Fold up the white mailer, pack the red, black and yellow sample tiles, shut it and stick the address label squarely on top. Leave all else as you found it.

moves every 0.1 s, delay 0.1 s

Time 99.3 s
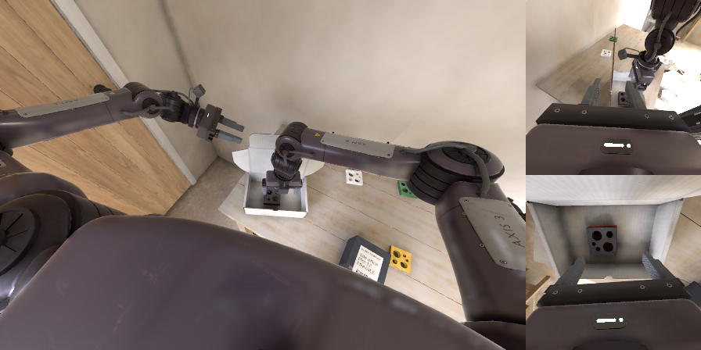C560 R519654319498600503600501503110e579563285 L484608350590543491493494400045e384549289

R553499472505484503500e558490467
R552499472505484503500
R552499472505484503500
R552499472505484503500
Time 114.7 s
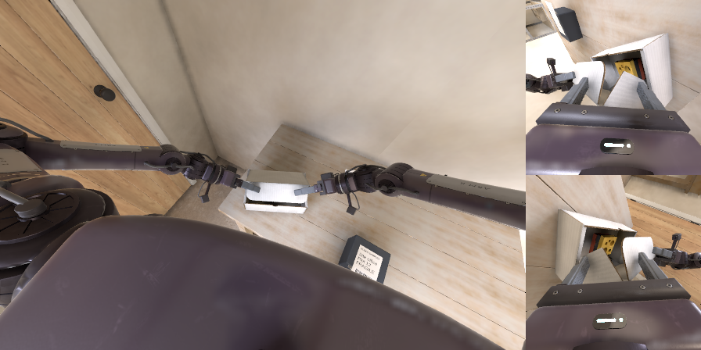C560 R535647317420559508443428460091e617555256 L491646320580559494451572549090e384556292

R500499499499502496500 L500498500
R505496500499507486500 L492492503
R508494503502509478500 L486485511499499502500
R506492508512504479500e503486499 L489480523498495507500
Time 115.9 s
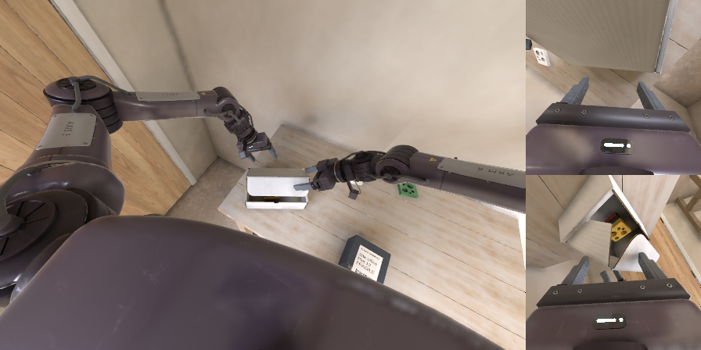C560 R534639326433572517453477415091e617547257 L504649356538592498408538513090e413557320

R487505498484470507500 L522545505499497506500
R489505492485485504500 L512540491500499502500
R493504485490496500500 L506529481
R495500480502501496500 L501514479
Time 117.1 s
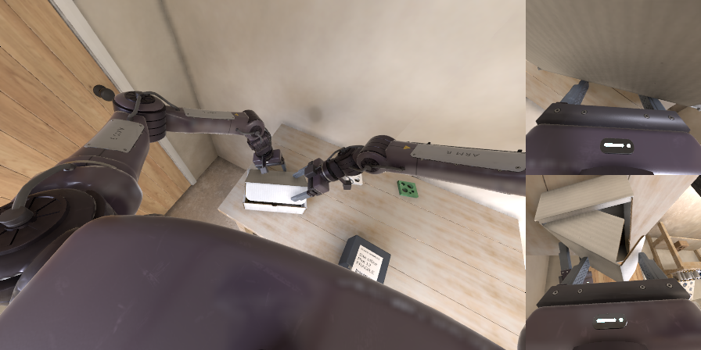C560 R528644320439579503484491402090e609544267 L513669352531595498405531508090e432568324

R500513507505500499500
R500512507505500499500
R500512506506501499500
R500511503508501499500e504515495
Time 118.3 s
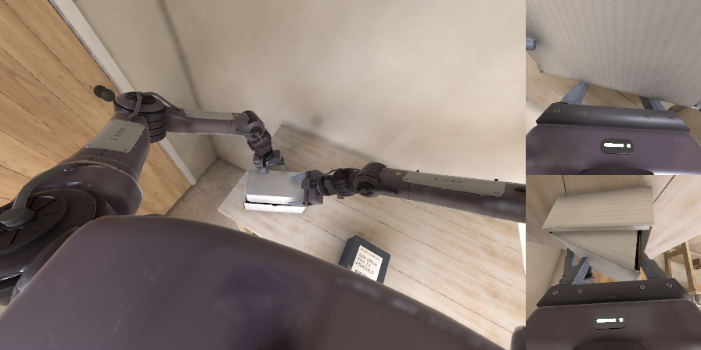C560 R528656321441577524484517403092e612555263 L513670351531595498405531508090e432568324

R503508485482491495500
R501510485487494497500
R500513484e496509503
R500510489e500513499
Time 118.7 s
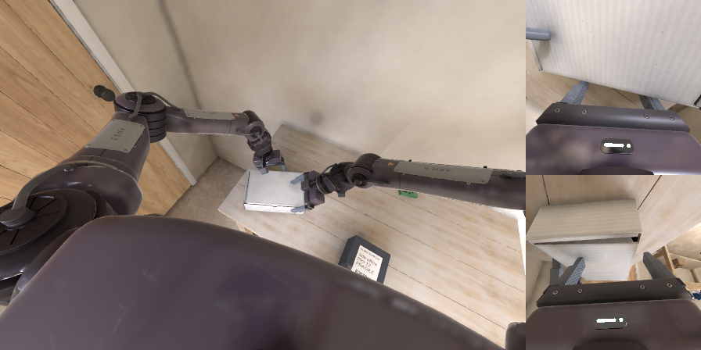C560 R529659317443582506493503400110e608553268 L513670351531595498405531508090e433568324

R500509489e499511500
R500508491e498509501
Re497506502
R500507491495500499500
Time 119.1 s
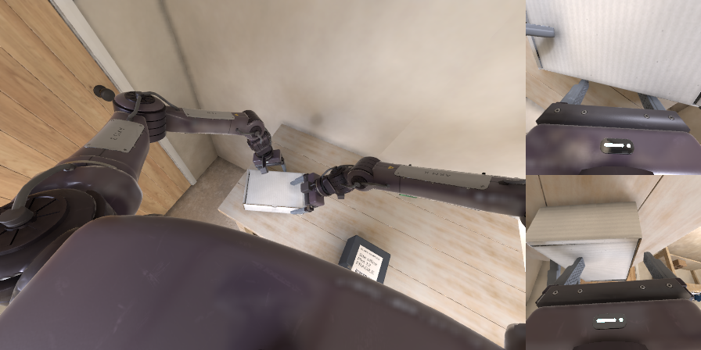C560 R529660316443582508493505400110e609556266 L513669352531595498405531508090e432567324

hold
hold
R500500489494501501500 L500492504
R501492485494503503460 L499482508
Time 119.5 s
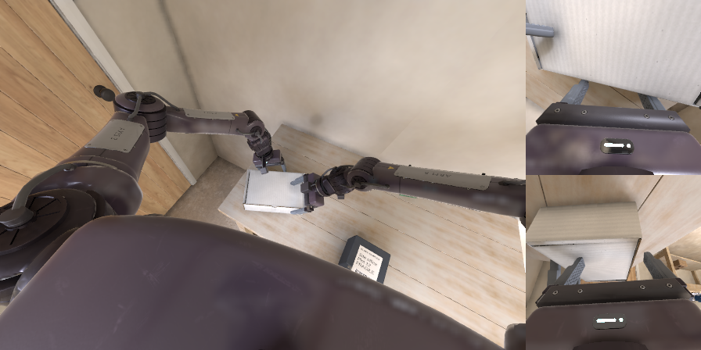C560 R529660316443582508493505400110e609556266 L513669352531595498405531508090e432567324

R505483477493510508460 L496469508501503500500
R508477467492517514460 L493461505503508499460
R511480454490524520500 L490465497508518498460
R514485447490529524500 L487475488512529497460
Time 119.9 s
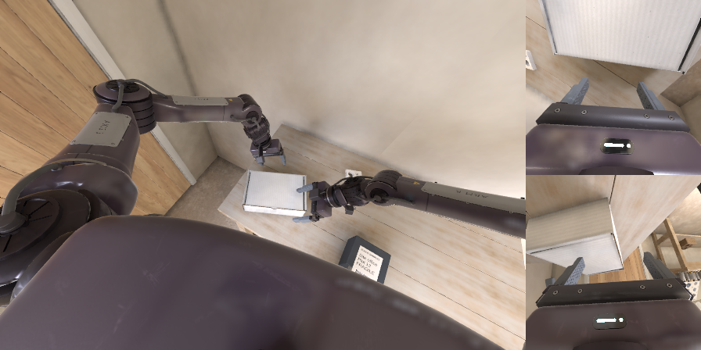C560 R531653304433573512474491404104e618556253 L511656355532595499407532518090e428561324

R515488445490531526460 L484485482515538496500
R516488445489532527460 L484492479517543495460e475487491
R517488446489532527472 L483496478518545494461
R519489447489532526500 L483495479519546494500
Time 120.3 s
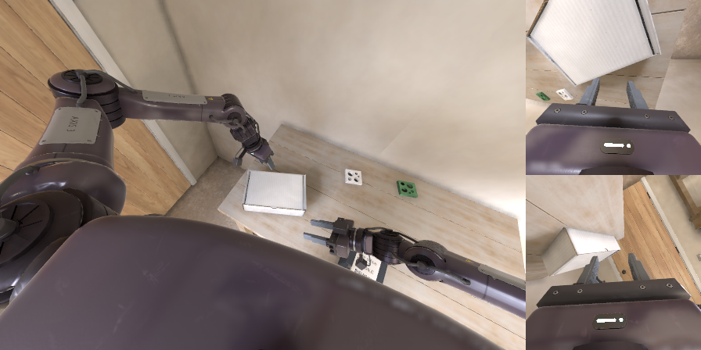C560 R538648281421548538442460429047e628560217 L504650348538592501436525573050e416555322

R520490447489532526500 L483496479518544494500
R520490447490531526500 L485496480516540495500
R520491449491530525500 L489497485512530496500
R520492451491529523500 L494498491508520497500
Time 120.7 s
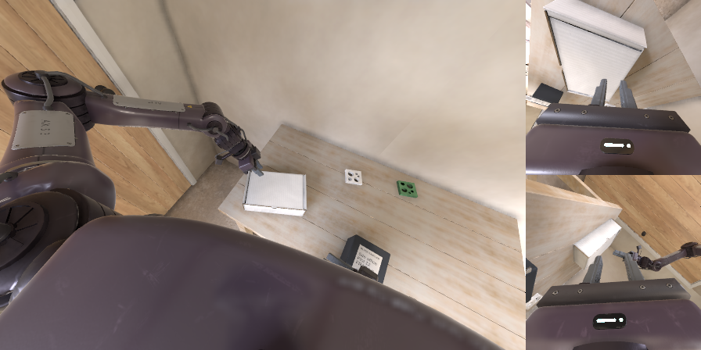C559 R548644258432527568439427468040e626555194 L498648339545589498494505600022e405552316

R521497457491527522500 L496500495504511499500
R523502464491527522500
R521505472492524520500
R517508484495519516500e490531496
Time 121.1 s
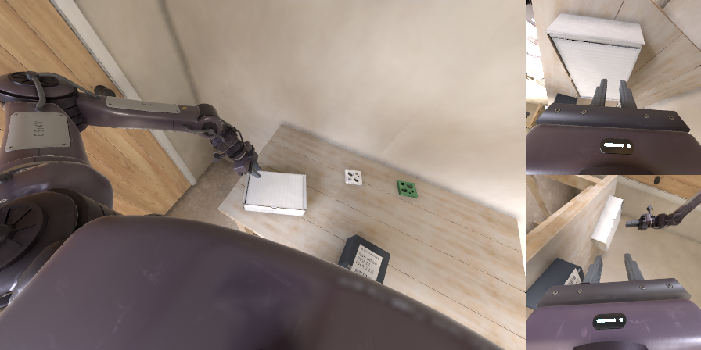C559 R558643241457520588460408502040e624564195 L496648338547588496508500600022e403551314

R513510493496515512500e489518484
R512511495496513510500e489509478
R513512495496512509500e489506478
R514513495496513510500e489505479
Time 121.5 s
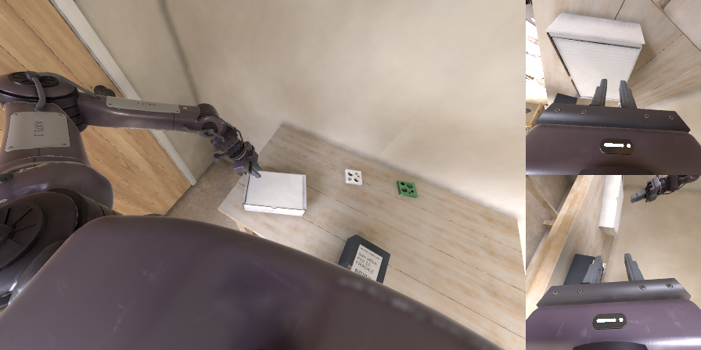C559 R564648238473520594479403515040e620572190 L497648338547588496508500600022e403551314

R519517496494517513500e486507477 Le502497502
R524523495493521516500e484508477
R523522494493520516500e485508482
R518517496495515512500e490505489
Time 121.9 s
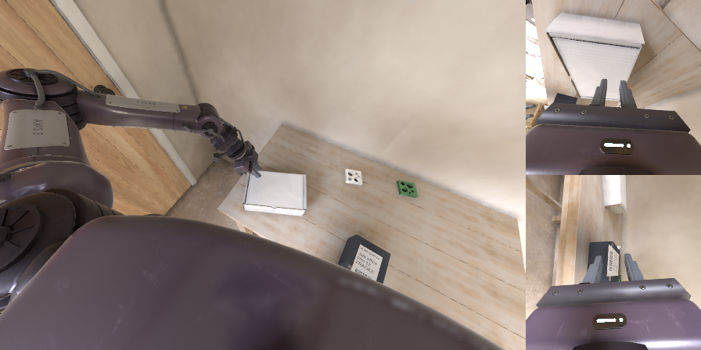C559 R573656236494525597506404526040e614575180 L497647338547588496508500600022e403550314

R511511498497510507500e494503493
R504505499
hold
R499499499500500500500
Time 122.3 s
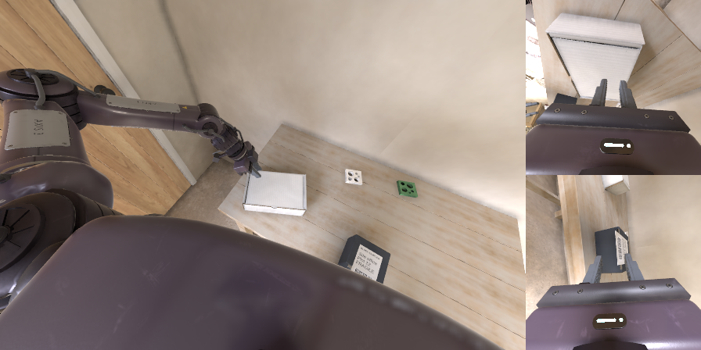C559 R578660235504529596518406528040e611577176 L497648338547588496508500600022e403550315

R499499499
hold
hold
R499499500
L499499499
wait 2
R501501513e501497500
R502502525499500501500e501496499
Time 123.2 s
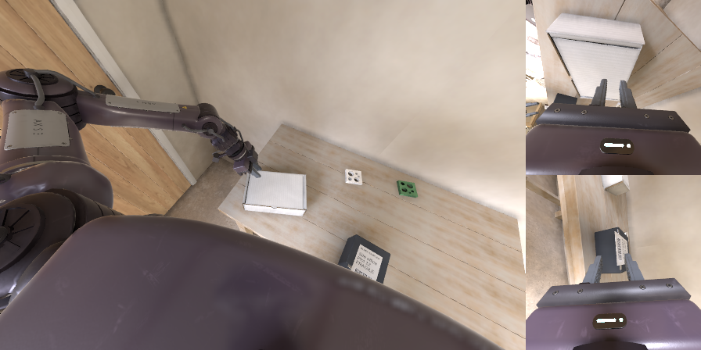C559 R577660235503529596518406528040e611577176 L496647338547588496508500600022e403550314

R502502526e501498500 L499500500
R501501522500500500460e502500502
R500500512e501500502
hold
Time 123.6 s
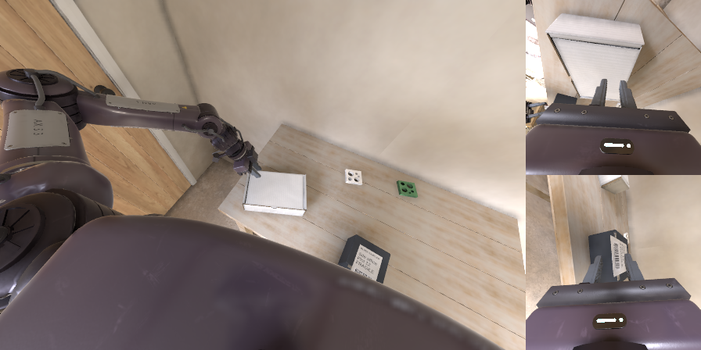C559 R578661246503529596519406528040e611576176 L496648338547588496508500600022e403550314

hold
R500500499
hold
hold
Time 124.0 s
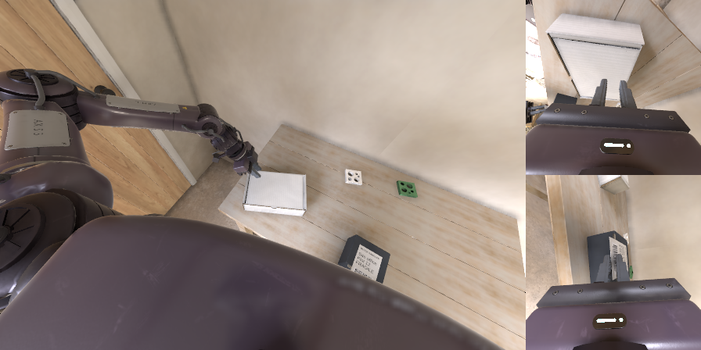C559 R578661247503529596519406528006e611576177 L496648338547588496508500600022e403550314

hold
hold
R499500498
R498494497499500501500
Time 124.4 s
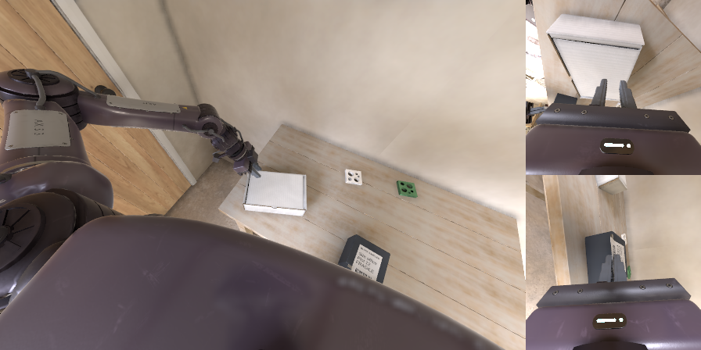C559 R579660247504528596518405527003e612577177 L497648338547588496508500600022e404550315

R495483492501500499500e502490496
R491470489505500497500e499487490
R487463492507499495500e499487491
R483463502508498495500
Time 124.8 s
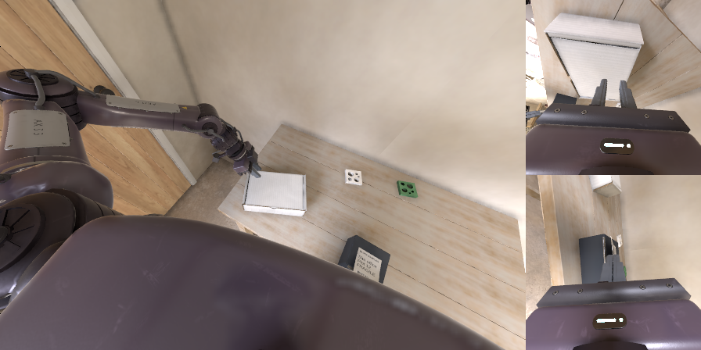C560 R576652244504524597516404523000e611573174 L496648338546588496508500600022e403550314

R478473521506495496500
R473485538504493498500
R469494549502491500500
R467499554501490500500
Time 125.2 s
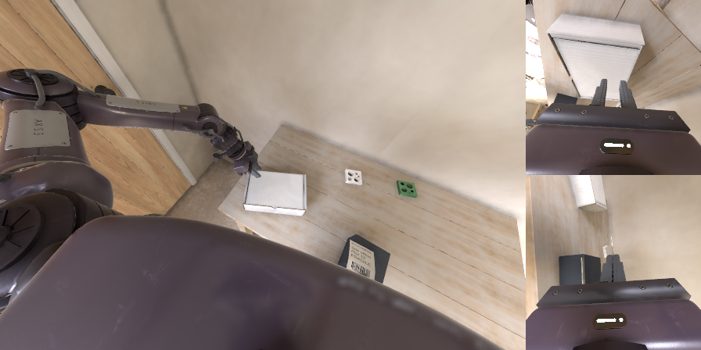C559 R567641253499516599509402516000e613572175 L496648338547588496508500600022e403550315

R466500556500490500500
R465500555499490500500
R465500555500489500500
R465501555500489500500
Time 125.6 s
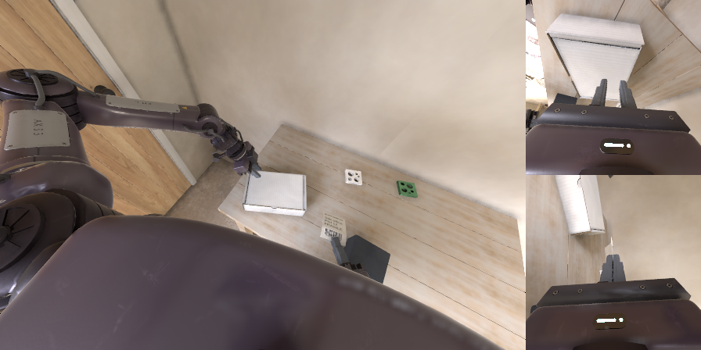C559 R553640278485515598506401516000e611581179 L496648338547588496508500600022e403550314

R466502556499489500500
R466502555499490500500
R465502553499490500500
R462503548499491500500
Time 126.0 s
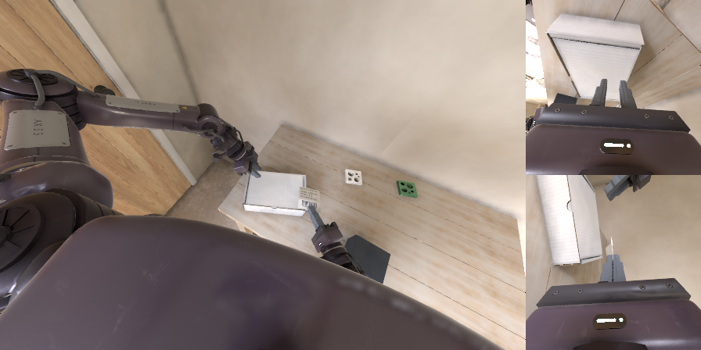C560 R538641303470514594504401516000e605596188 L496648338547588496508500600022e403550314

R458505537499493500500
R456507525499496500500
R463506513500498500500
R473504504
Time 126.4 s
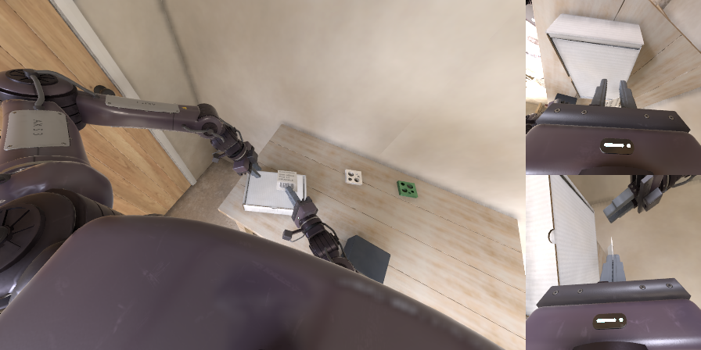C560 R520643319460515591502402517000e594610201 L496648337547588496508500600022e403550314

R487503499
R497501499
hold
hold
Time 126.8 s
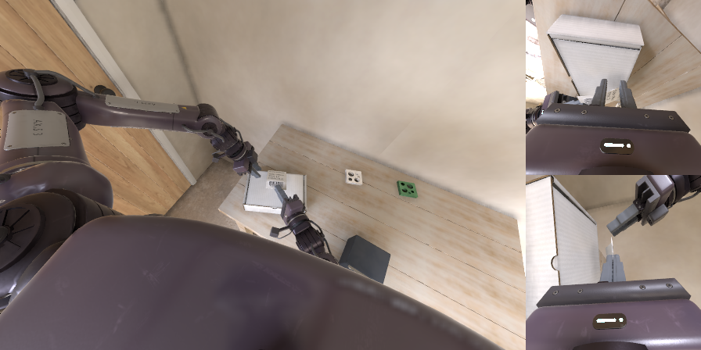C560 R513644321460515590502401517000e590614204 L496648338547588496508500600022e403550314

hold
hold
R501499498
hold
R501500498
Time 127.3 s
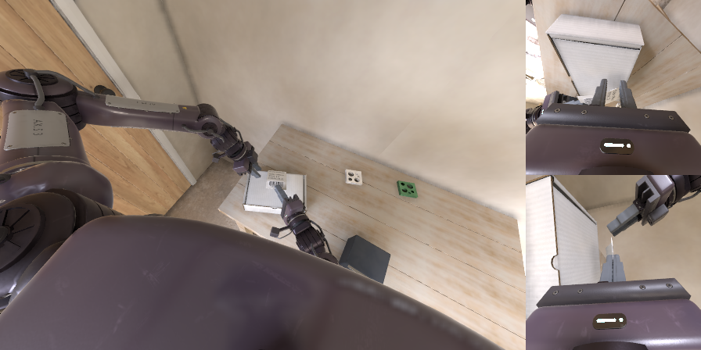C560 R513644321460515590502401517000e590613204 L496648337547588496508500600022e403550314

hold
hold
hold
R500504499499500500500 L507501498500501500500
R501510499498500500500 L515503496
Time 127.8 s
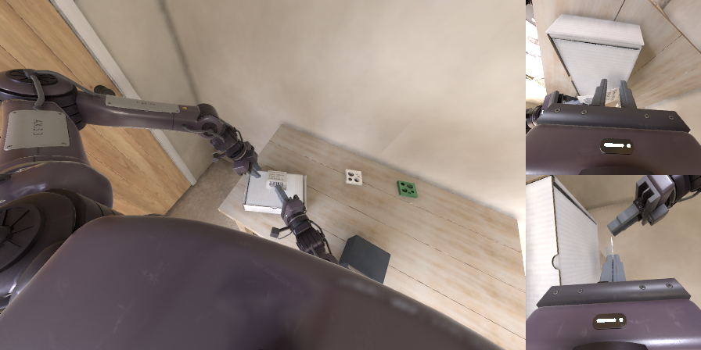C560 R513645321460515590502402517000e590613204 L497648338547588496508500600022e403550314

R501513499497500501500 L524504495500502500500
R501514498496500501500 L530506494
R500514496494500501500 L530511494501501500500
R500514493493500501500 L527514495501501500500
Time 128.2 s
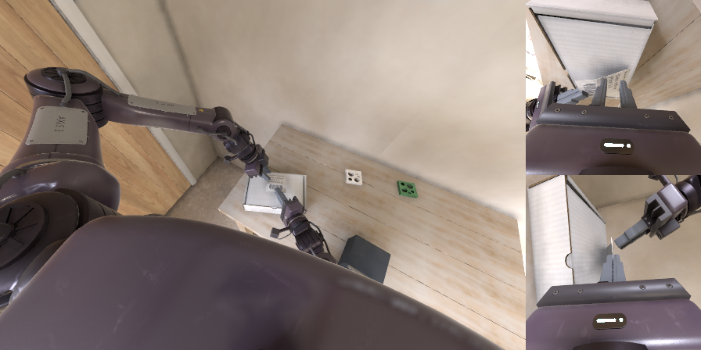C560 R513651320460520589503403523000e589614204 L508651335547588495511500599022e411552319

R499512491493500501500 L521513496
R499511491492500500500 L514511497
R499506494495500500500 L507514498500500500500
R500502498498500500516 L502517499
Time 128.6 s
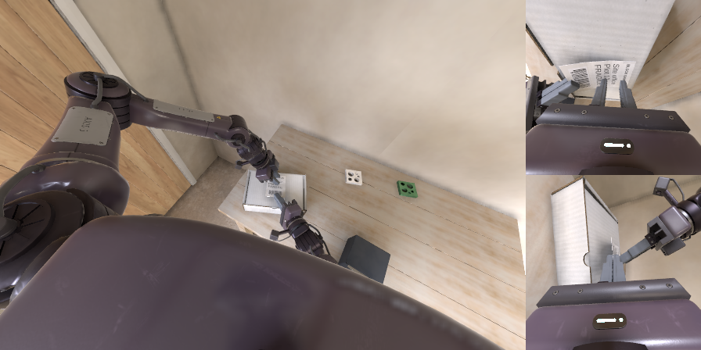C560 R512656317459529587504406534000e589614203 L516657334547588495512500599022e420556323

L500513499
R500497500501500500500
L499508499
R501497498
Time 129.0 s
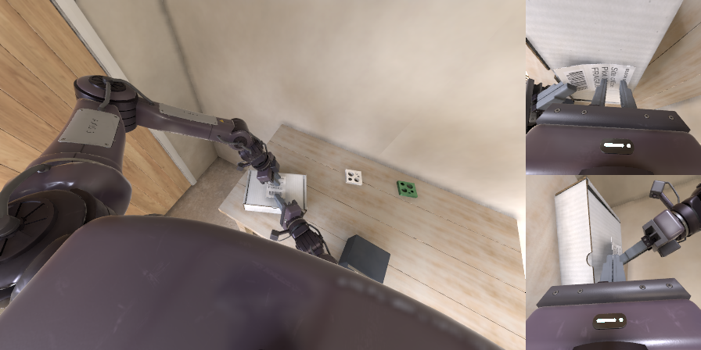C559 R513657318460530586504406535004e589614204 L516660335547588494512500599023e422558324

R506498486
R512497474500499500500 L499506499
R517492473500494500500 L499499495
R522486479499488500540 L498491488
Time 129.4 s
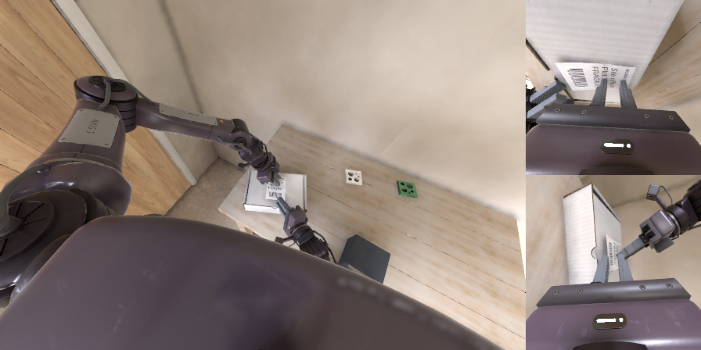C559 R516655311458530586503406535016e593611200 L516660335547588495512499599023e422558324

R534480485495484500540 L497489474
R546476489490483499540 L495493464
R554477497484486498540 L495500468
R556479506481489497540 L497505479e500501500
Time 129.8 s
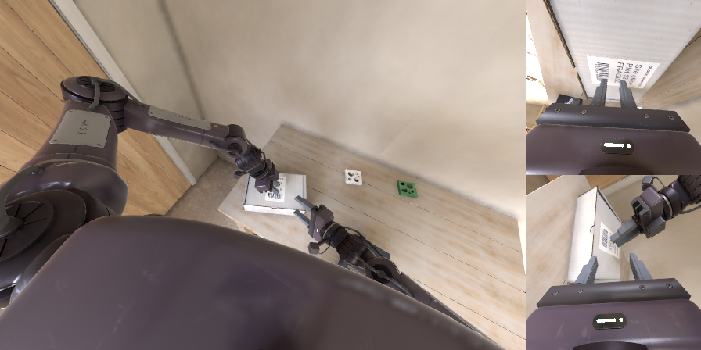C560 R532646305440539570493411544066e612593198 L514657323546588495512500599022e417558322

R548483509483493497537 L499510490
R536488507487495498500 L500512497
R518494503493497499500 L499508499
R505497500 L498504499
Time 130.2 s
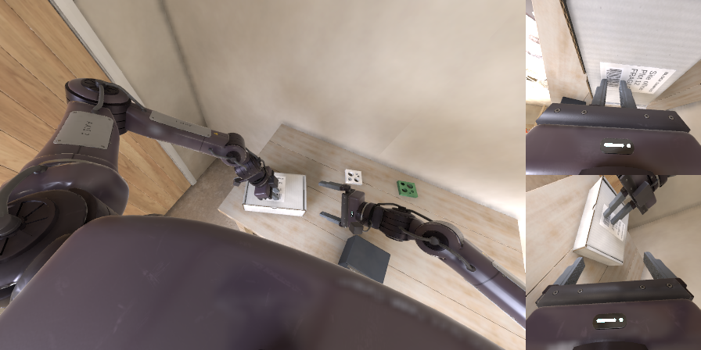C560 R551640308436555553485423562110e622578203 L514660319547588495512499599022e417559322

L495493499
L490478500499500501540
L477463502500500500540
R499499499 L461458503500500500540
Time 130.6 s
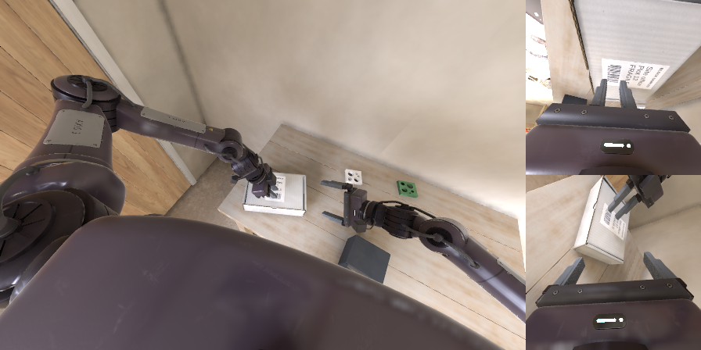C560 R551640307435555553485423563110e622577204 L511653319546588495512500599023e414556320

L450459504500500500540
L447463504500500500540
L456471504499500500540
L469479503499500500538
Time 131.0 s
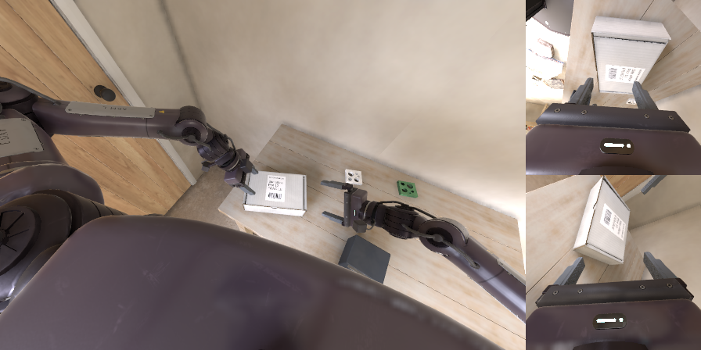C559 R552640308436555553485423562110e623577204 L490637322547588496511499599079e394548305

L484489502
hold
hold
hold
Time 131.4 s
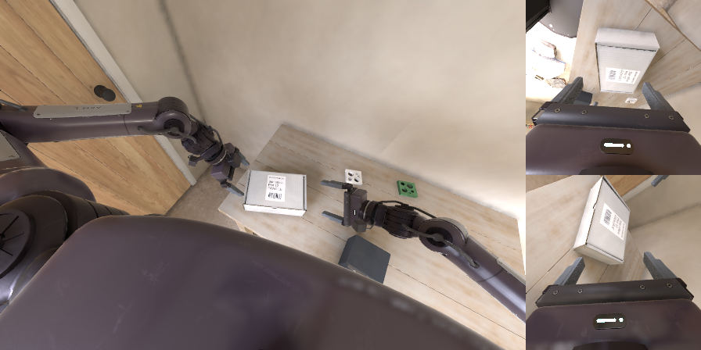C560 R551640308436555553485423562110e623577204 L484633323547588495511500599110e387548297

hold
hold
R499500499
R498500499
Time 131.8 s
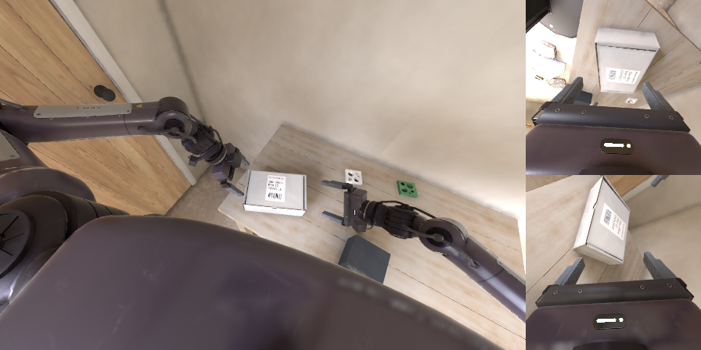C560 R551640308436555553485423562110e623577204 L484633322547588495511500599110e387548297

hold
hold
R500499499
hold
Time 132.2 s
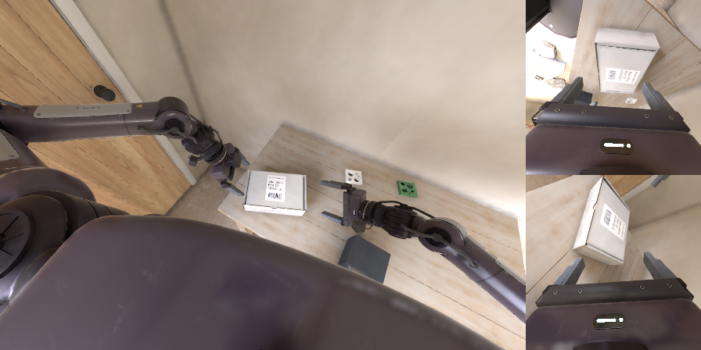C560 R551640308436555553485423562110e622577204 L484633322547588495511500599110e387548297

hold
hold
hold
hold
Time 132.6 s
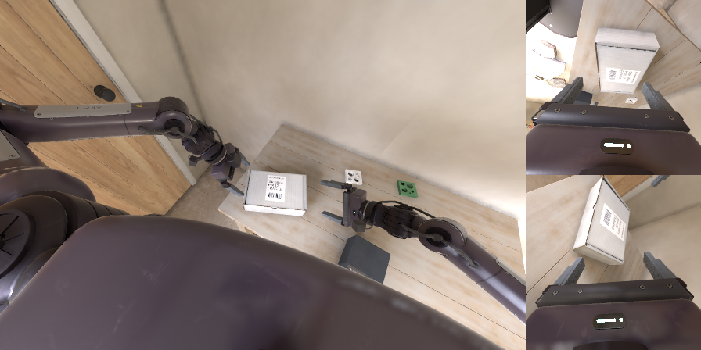C560 R551640308436555553485423562110e623577204 L484633322547588495511500599110e387548297

done
